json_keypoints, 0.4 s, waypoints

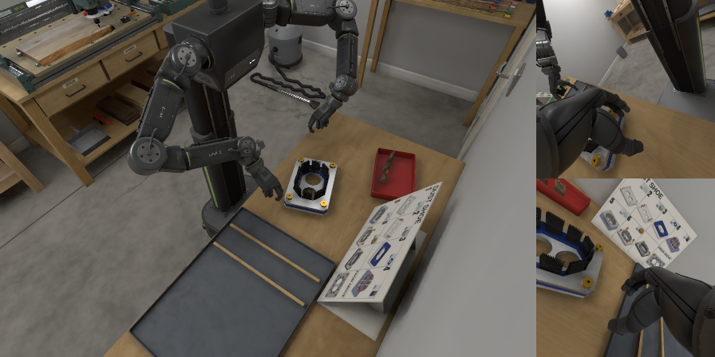R 403 -230 966, 0 0 -100, 100 -6 0, 50, tips 13 8 105, 20 71 105, 5 70 105, -8 34 55, -18 33 50. L 368 152 963, 1 0 -100, 48 88 0, 50, tips 13 -8 105, 20 -70 106, 5 -70 105, -8 -34 56, -17 -33 50. Base. Camera 831 -752 1873, -40 48 -78, 80 59 -5
{"right": {"points": [403.1, -229.9, 1086.2, 368.4, -228.3, 966.1, 438.5, -232.6, 966.4], "thumb": [12.8, 7.7, 104.5], "index": [20.2, 70.6, 105.3], "middle": [4.9, 70.4, 104.9], "ring": [-8.2, 34.1, 55.1], "little": [-17.8, 33.2, 49.5]}, "left": {"points": [367.1, 152.4, 1083.3, 384.6, 183.2, 963.4, 351.2, 121.7, 963.2], "thumb": [12.6, -7.6, 105.0], "index": [20.1, -70.3, 105.6], "middle": [4.9, -70.2, 105.1], "ring": [-8.0, -34.1, 55.6], "little": [-17.4, -33.2, 50.3]}, "base": [0.0, 0.0, 0.000]}

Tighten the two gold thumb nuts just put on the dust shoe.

{"right": {"points": [372.2, -284.7, 1115.4, 337.4, -288.9, 995.4, 406.8, -279.9, 995.4], "thumb": [13.0, 8.4, 104.3], "index": [20.2, 70.8, 105.3], "middle": [4.9, 69.7, 105.6], "little": [-17.4, 33.3, 49.8]}, "left": {"points": [361.9, 271.4, 1112.3, 358.5, 305.9, 992.2, 365.6, 236.5, 992.3], "index": [20.2, -70.1, 105.6], "middle": [4.7, -71.0, 105.8], "little": [-17.3, -33.2, 50.4]}, "base": [-0.1, 0.0, 0.000]}
